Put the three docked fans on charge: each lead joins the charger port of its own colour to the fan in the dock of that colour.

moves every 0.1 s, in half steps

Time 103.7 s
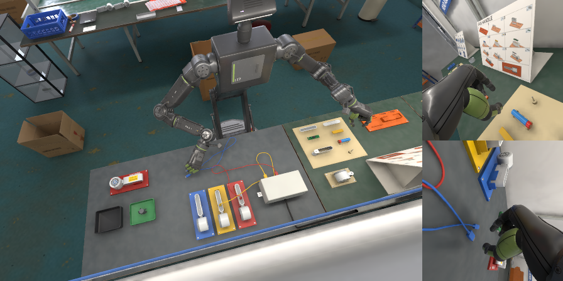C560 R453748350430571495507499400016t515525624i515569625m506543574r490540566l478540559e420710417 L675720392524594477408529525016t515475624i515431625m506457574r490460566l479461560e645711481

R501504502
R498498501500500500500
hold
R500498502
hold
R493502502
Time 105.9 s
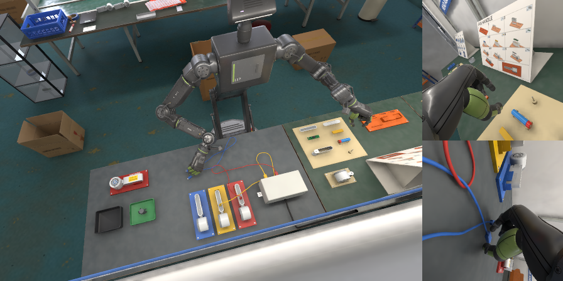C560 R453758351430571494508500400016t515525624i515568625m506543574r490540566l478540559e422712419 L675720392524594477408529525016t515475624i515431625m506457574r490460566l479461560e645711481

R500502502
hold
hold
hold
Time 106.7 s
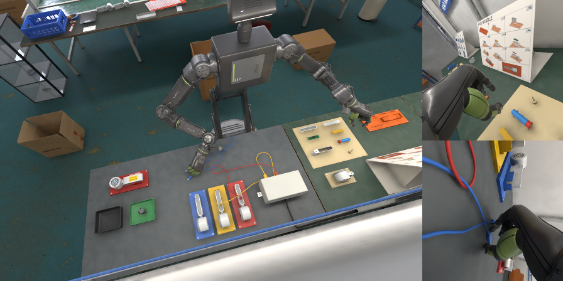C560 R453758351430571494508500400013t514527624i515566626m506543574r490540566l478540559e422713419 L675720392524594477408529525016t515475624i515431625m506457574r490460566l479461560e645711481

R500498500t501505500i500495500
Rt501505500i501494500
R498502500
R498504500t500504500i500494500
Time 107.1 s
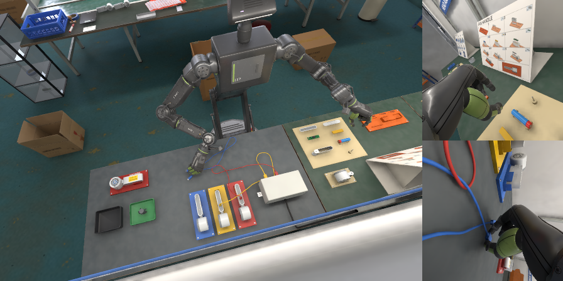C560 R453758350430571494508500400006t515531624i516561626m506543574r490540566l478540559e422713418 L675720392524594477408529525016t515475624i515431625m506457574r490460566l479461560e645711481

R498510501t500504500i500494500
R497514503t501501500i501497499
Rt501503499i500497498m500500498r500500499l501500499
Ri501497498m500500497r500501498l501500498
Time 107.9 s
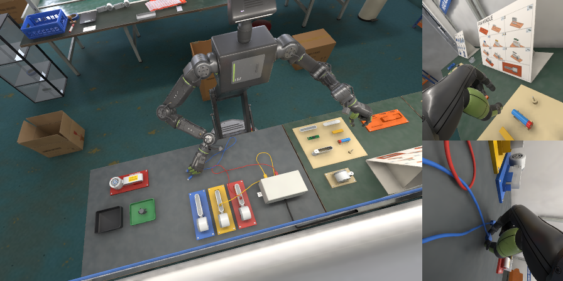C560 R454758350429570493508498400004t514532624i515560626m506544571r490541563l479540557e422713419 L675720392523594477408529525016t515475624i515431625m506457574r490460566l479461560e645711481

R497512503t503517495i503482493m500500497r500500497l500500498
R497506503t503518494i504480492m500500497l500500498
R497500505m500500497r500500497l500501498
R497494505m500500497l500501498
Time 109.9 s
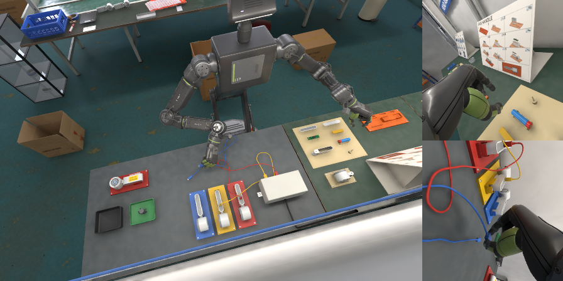C560 R476742352433571476534500406004t516532625i516559626m506545563r490543556l478542551e428714412 L675720392524594477408529525016t515475624i515431625m506457574r490460566l479461560e645711481

R615472519498452500500t500509497
R615474519498450500500e540514473
R615478519500448500500t500510497i502490497e539510471
R615482519500448500500t500512497i502488496e540508471
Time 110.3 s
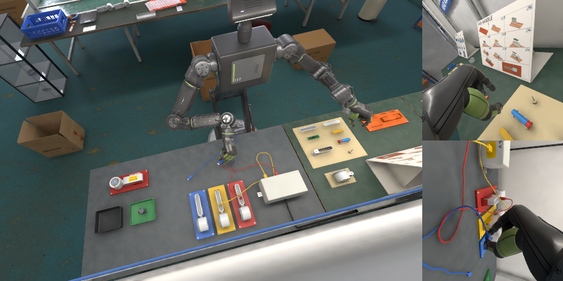C560 R502737355447570453566500425004t515533624i516559626m506545563r490543556l478542551e437718406 L675720392523594477408529525016t515475624i515431625m506457574r490460566l479461560e645711481

R613482519500448498500t501513496i502486495
R613484517500446498500t501515495i502485494m500500499
R614486515500446498500t502516495i503483494
R612488512498446500500t502518494i503482493
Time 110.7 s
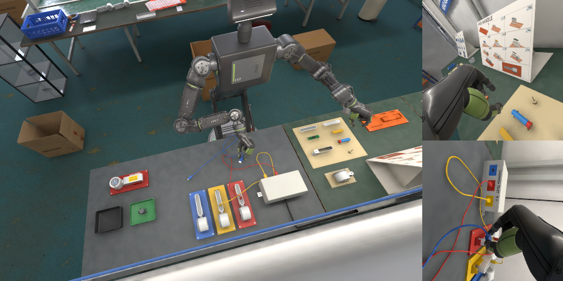C560 R528734358470570436590499457004t515533624i516558626m506545563r490543556l478542551e447719400 L675720392524594477408529525016t515475624i515431625m506457574r490460566l479461560e645711481

R611492510498448500500
R612494508500448498500e545486462
R614496507500448498500e547480461
R611500502500450498500
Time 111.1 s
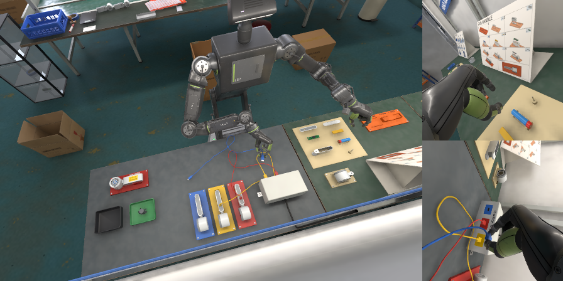C560 R554733359496570428600499494004t515533624i516558626m506545563r490543556l478542551e458717393 L675720392524594477408529525016t515475624i515431625m506457574r490460566l479461560e645711481

R609506495500454498500
R606514490500456500500
R591520482500462500500
R572522477500472498500
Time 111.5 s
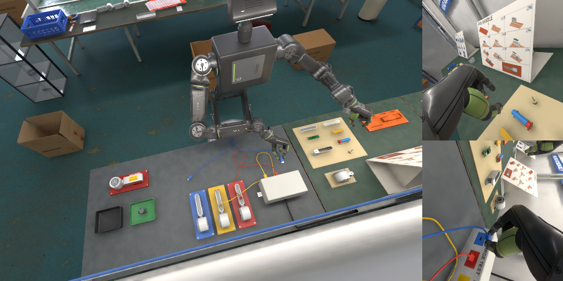C560 R577737357517570430597499523004t515533624i516558626m506545563r490543556l478542551e470712386 L675720392523594477408529525016t515475624i515431625m506457574r490460566l479461560e645711481

R547522477500484498500
R526520480
R507512487
R499504496t502513496i502487495r500500499
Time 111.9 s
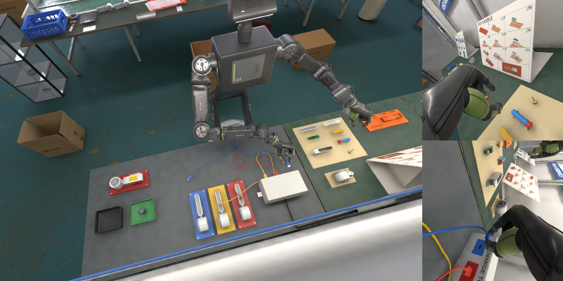C560 R583740353521570431596499528004t515533624i516558626m506545563r490543556l478542551e475710384 L675720392523594477408529525016t515475624i515431625m506457574r490460566l479461560e645711481

R496498499500500498500t501509498i501492498
hold
R498500501m500500501r500500501
R496510499i502490497
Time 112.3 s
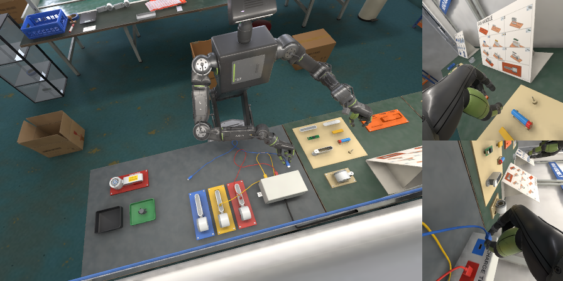C560 R583741353521570432596498528004t515533625i516559626m506545563r490543556l478542551e475711385 L675720392523594477408529525016t515475624i515431625m506457574r490460566l479461560e645711481

R495522497500504498500
R495526495499504498500
R498522493499504498500
R496518491
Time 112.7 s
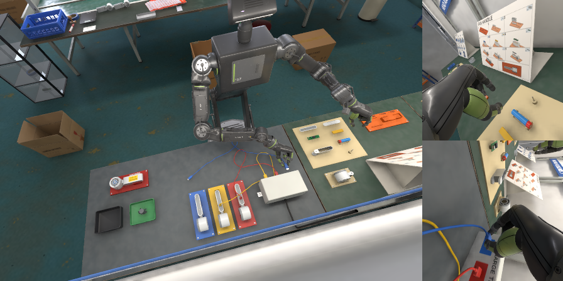C560 R582747352520569431597497525004t514533625i516559626m506545563r490543557l478542551e475713387 L675720392523594477408529525016t515475624i515431625m506457574r490460566l479461560e645711481

R497512489499502498500
R499508487
R501504488
R501500490
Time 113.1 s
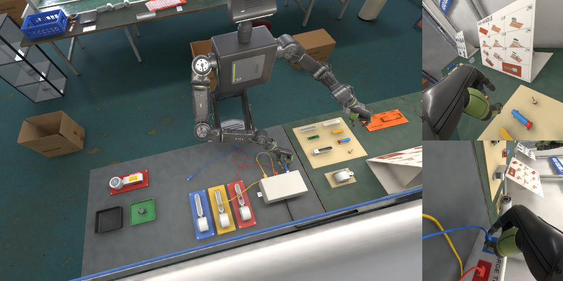C560 R582748349520569430597496524004t514533625i516559626m506545563r490543557l478542551e475714387 L675720392523594477408529525016t515475624i515431625m506457574r490460566l479461560e645711481

R500498492
R500496492
R500496492
R498496491
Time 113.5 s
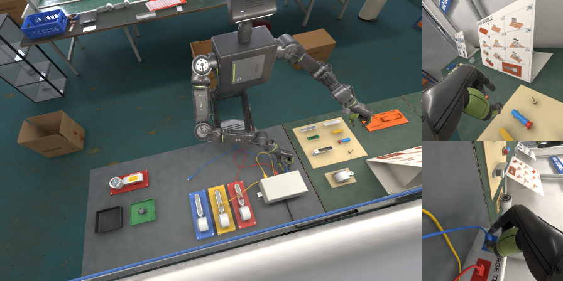C560 R583748347520569430597496525004t515533625i516559626m506545563r490543557l478542551e476713386 L675720392523594477408529525016t515475624i515431625m506457574r490460566l479461560e645711481

R496498491
R494498492t502510497
R495498495t502512497i501488496r500500499
Rt502513496i501486495
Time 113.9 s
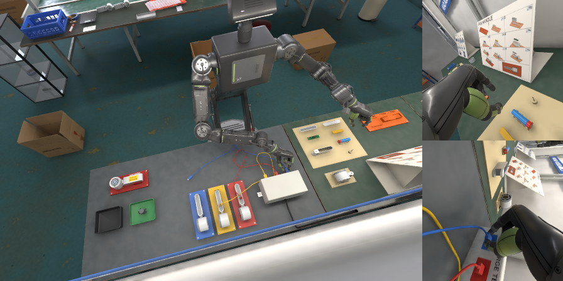C560 R583748346521569430597496525004t515533625i516559626m506545563r490543556l478542551e476712386 L675720392523594477408529525016t515475624i515431625m506457574r490460566l479461560e645711481

Rt502515495i502485494m500500499
Rt502517494i503483493
Rt503521492i504479491
R497498497500504500500t504526490i505475489
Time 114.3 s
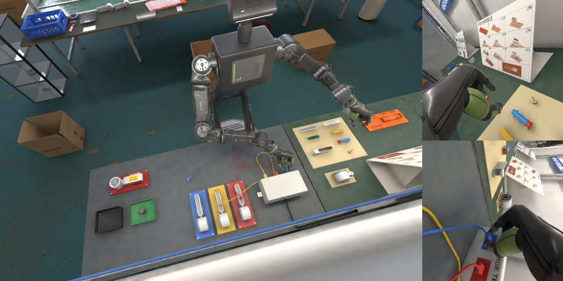C560 R583748346520569430597496525003t515533624i517558626m506545563r490543556l478542551e476712386 L675720392523594477408529525016t515475624i515431625m506457574r490460566l479461560e645711481

R499498498500508498500t503526490
R498498493
R495498486
R495496480
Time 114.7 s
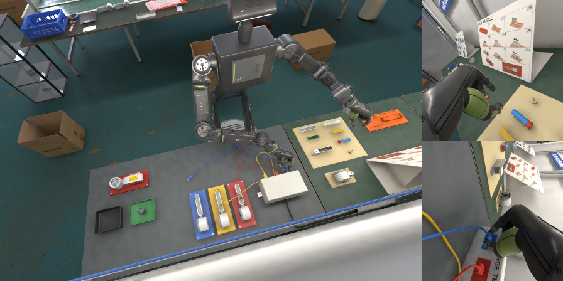C560 R583748346519569430597495522003t515533624i516558626m506545562r490543556l478542551e477713387 L675720392523594477408529525016t515475624i515431625m506457574r490460566l479461560e645711481

R493498478
hold
hold
R495500488
R497500495
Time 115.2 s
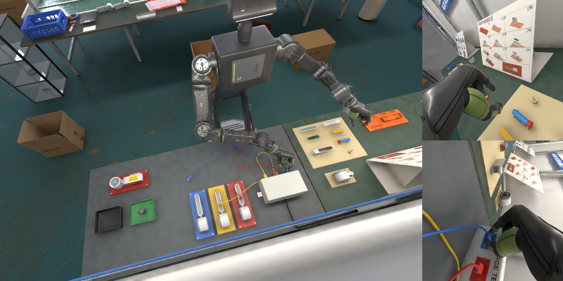C560 R583748345520569431597495522003t516534624i516558626m506545562r490543556l478542551e477713386 L675720392524594477408529525016t515475624i515431625m506457574r490460566l479461560e645711481

hold
hold
hold
R497500497t501519493i504480492
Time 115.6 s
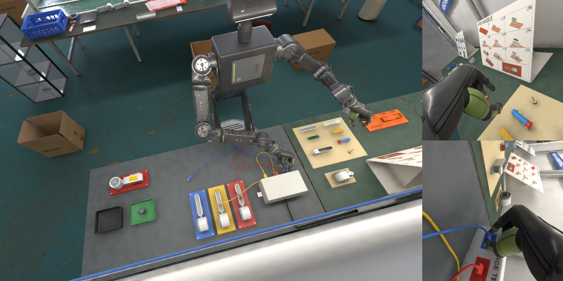C560 R583748345519569430597495522003t516534624i516558626m506545562r490543556l478542551e477713386 L675720392523594477408529525016t515475624i515431625m506457574r490460566l479461560e645711481

R498498500t500507498i501493498
R498496500t500499500i499501500
R498496501t500497500i498503500
R496498509500500502500t500496500i499504500
